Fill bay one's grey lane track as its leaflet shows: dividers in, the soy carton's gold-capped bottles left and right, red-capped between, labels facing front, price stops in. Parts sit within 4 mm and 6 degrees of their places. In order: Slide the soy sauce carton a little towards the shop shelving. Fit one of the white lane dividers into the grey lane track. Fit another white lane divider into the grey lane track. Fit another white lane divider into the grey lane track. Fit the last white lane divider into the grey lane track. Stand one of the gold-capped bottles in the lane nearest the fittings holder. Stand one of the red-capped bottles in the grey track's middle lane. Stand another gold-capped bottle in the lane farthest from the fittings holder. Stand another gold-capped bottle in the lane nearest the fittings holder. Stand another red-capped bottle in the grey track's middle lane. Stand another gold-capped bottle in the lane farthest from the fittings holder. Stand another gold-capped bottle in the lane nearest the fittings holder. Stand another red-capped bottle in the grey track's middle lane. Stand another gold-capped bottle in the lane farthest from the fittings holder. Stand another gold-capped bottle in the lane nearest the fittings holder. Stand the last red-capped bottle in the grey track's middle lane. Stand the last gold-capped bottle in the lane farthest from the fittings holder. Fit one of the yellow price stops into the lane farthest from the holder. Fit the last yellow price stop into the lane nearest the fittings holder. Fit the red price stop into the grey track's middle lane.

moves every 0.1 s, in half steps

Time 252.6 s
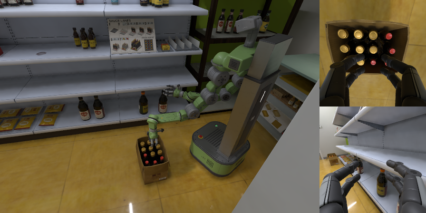C536 R519712610410500544544500590064t518460647i518540647m482540646r482460646e652704583 L493769491500600500529500404038t519527646i518473647m482473647r482527647e567698511

hold
hold
R501502502 L502502499
R501514502e497516500 L502514499e497516500
R500532500e497534500 L501532502e497534500
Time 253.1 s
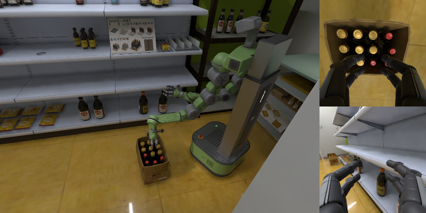C536 R519714610410500544544500590064t518460647i518540647m482540646r482460646e652705583 L493771491500600500529500404038t519527646i518473647m482473647r482527647e567699511

R502546499e497544500 L501546502e497544500
R502548499e497544500 L500550500e497542500
R503546500e497542500 L502546499e497542500
R503538500e497542500 L503538500e500542500
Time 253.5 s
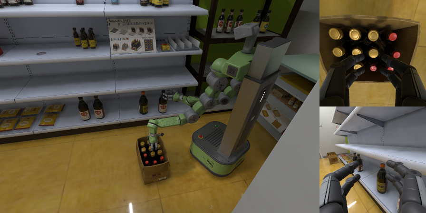C536 R519725610410500544544500590064t518460647i518540647m482540646r482460646e652714583 L493782491500600500529500404038t519527646i518473647m482473647r482527647e567708511

R503526500e500540500 L502524499e500540500
hold
R500498500
hold
